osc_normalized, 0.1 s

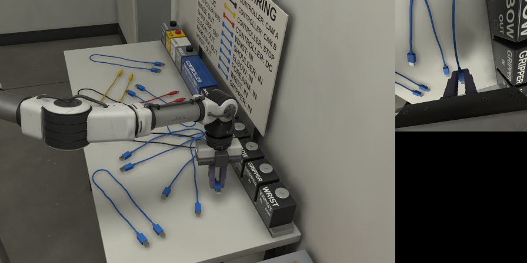R 876 -92 873, 2 -19 -98, 100 8 0, 15. Base. Camera 710 -867 1696, 10 76 -64, 99 -9 6

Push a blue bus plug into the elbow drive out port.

[0.006, 0.036, 0.007, 0.020, 0.008, 0.210, 1.00, 0.000, 0.000, 0.000]
